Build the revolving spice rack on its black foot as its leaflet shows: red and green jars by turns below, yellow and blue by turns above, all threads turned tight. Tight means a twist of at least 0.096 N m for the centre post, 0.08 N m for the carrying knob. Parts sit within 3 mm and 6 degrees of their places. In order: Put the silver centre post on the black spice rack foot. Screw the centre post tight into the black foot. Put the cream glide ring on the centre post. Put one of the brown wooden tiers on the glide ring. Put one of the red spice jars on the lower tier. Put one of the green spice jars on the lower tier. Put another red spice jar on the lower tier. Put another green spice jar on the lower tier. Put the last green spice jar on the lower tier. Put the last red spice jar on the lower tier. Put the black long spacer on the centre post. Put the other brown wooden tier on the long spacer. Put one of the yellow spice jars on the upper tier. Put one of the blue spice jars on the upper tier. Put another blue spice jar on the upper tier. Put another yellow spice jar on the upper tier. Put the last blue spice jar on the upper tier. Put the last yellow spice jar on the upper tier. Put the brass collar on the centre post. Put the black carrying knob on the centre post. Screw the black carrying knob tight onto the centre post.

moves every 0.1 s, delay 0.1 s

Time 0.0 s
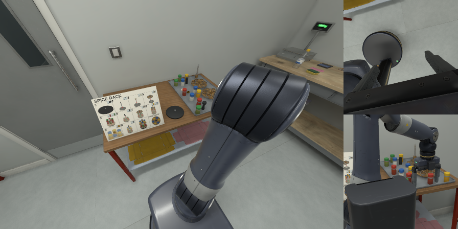C546 R582618339500600500589500545110e531523283

hold
B501498500
B503493500
B507487499
B510480498
B513474498
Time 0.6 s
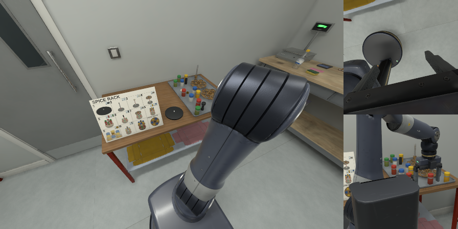C546 R582618339500600500589500545110e532523283

B516467498
B519462498
B522457497
B525452497
B527447497
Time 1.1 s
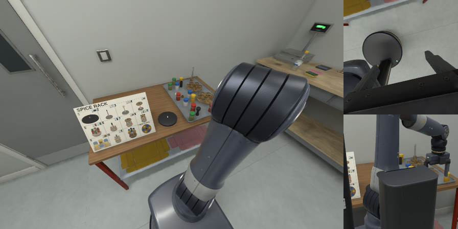C546 R582618340500600500589500545110e532523283

B528444496
B530440496
B530439496
B532436496
B532436496
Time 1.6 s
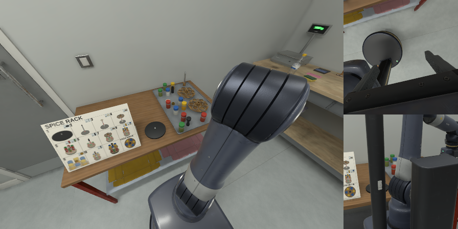C546 R582618339500600500589500545110e531523283

B532436496
B531437495
B531438495
B531438496
B529442497
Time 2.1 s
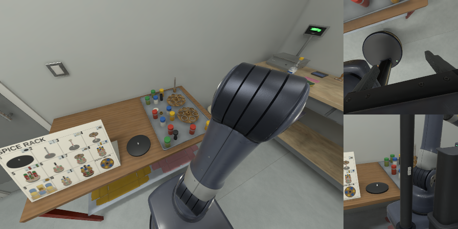C546 R582618339500600500589500545110e531523282

B528445497
B526449496
B523454497
B521458497
B519463497
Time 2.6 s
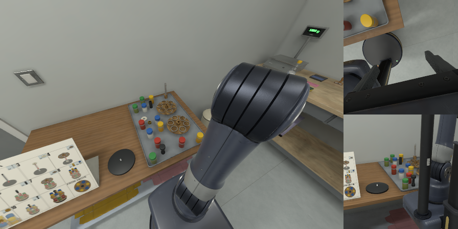C546 R582618339500600500589500545110e531523282

B516469498
B512476499
B509482499
B506488499
hold
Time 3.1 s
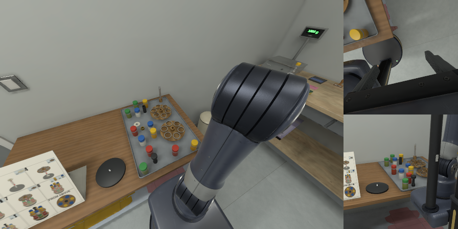C546 R582618339500600500589500545110e531523282

hold
hold
hold
hold
R491500510501500501500
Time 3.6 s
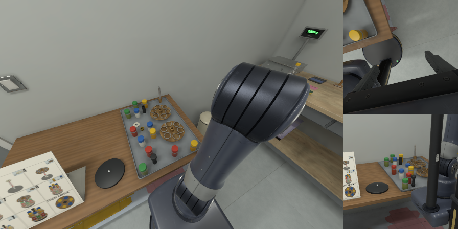C546 R582618339500600500589500545110e531523283

R481500522503501501500
R472501534505502502500
R466501541506502503500
R461501547507502503500
R460501546507502503500
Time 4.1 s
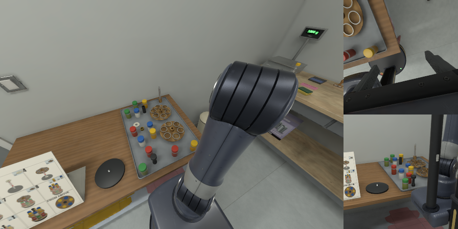C546 R567619358496600509591500542110e531524287

R460501547507502504500
R459501549508503504460
R460501548508503503460
R460501547507502503460
R460500549508502503460
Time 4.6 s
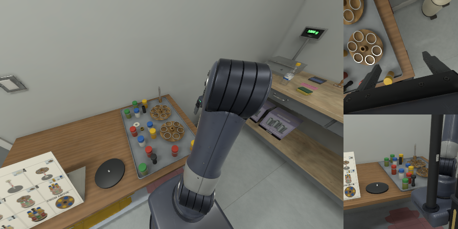C546 R545620384491597521593500538090e529526298

R461500548508502503460
R461500547508502503460
R459501549508502503462
R460501548508503503500
R460500548508503503500
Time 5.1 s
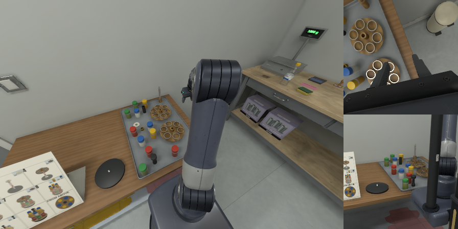C546 R523620409488593534594500534045e525531312

R460500548508502503500
R461500548508502503500
R462500547507502503500
R461499548508502503500
R461499547508502502500
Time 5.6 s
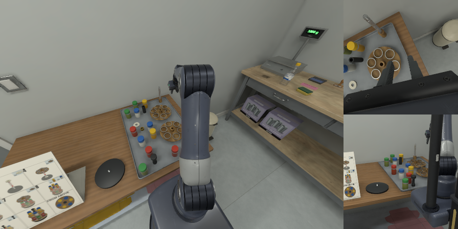C546 R501620435485587547596500530034e517542328

R461499547508502502500
R462500547508503502500
R462500547508503502500
R466500543508502502500
R471501536507502502500
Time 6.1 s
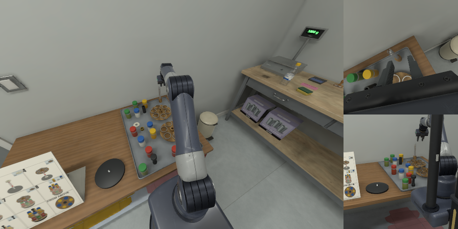C546 R480621460485580558597500525034e507560344

R480504526505501501500
R487506518504501501500
R494504509
hold
hold
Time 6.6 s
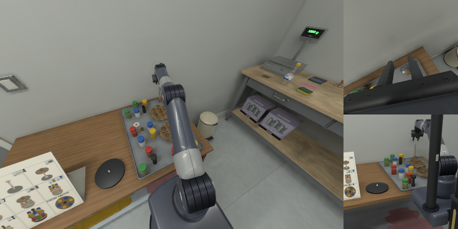C546 R473623469485577562597500524034e503570350

hold
hold
hold
R501498499
R502498499
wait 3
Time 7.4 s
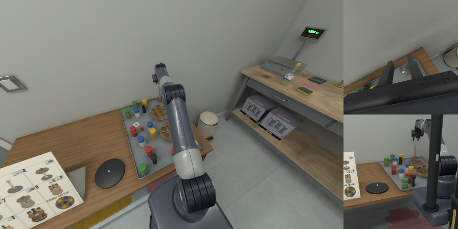C546 R474623469485576563597500524034e503570350

R498509500
R495520502
R496528502
R499530500
R501530499
R501529499
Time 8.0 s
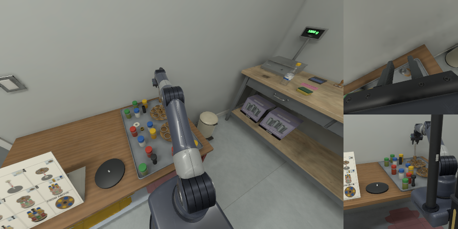C546 R472635469485577563597500524034e502575352

R501524499
R500516499
R500508499
hold
hold
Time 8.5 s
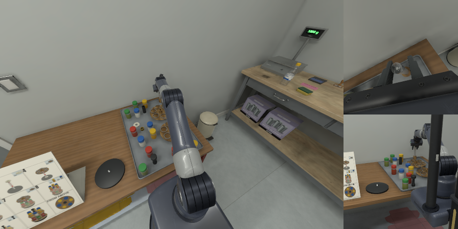C546 R472645469485577563597500524034e502578353

R501498499500500500473
hold
hold
hold
hold
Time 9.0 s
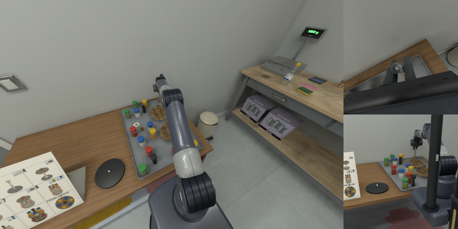C546 R473645469485577562597500524016e502578353

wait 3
R500486499
R500472498
R499464491500499500500
R496467482500498500500
R492475466499497500500
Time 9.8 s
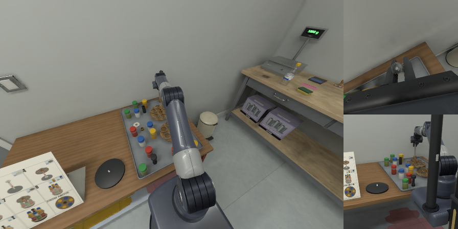C546 R472634467484576563597500525015e502569349

R489484454499495500500
R487489445500494500500
R486491442500494500500
R485492441499494500500
R484492440499494500500
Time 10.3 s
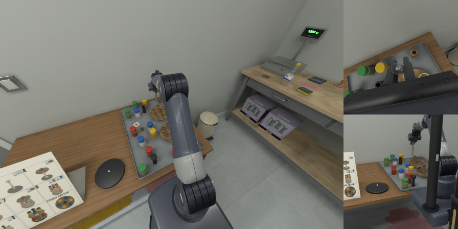C546 R465627441478576561594500534015e503545329

R484493440499494500500
R484493440500494500500
R483494439500494500500
R482494439499494500500
R481495440499493500500
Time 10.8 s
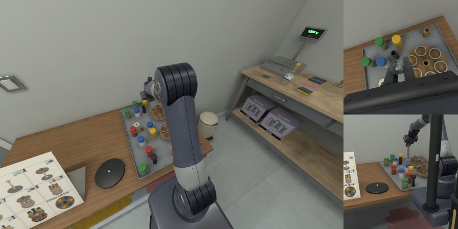C546 R456623409472576558590500544015e504531308

R481496441500493500500
R480497442500493500500
R478498441499493500500
R477499441499493500500
R476500442500493500500
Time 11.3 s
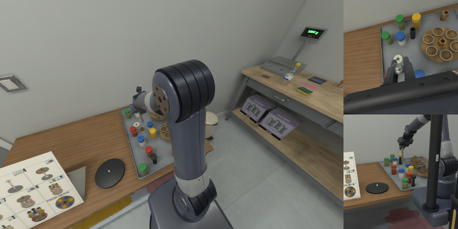C546 R445622377465577554584500555015e508525290

R476502444500493500500
R474503443499493500500
R472505444499493500500
R470507445499493500500
R469509447500493501500
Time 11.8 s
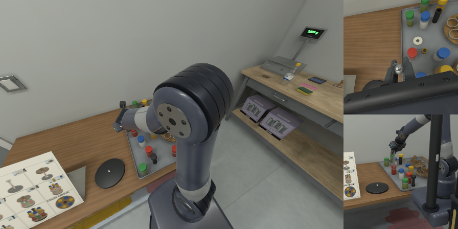C546 R432623346459577549576499565015e509523281

R469510447500492501500
R468510446499492500500
R469511448499493500500
R473511455500494500500
R478512464500494500500
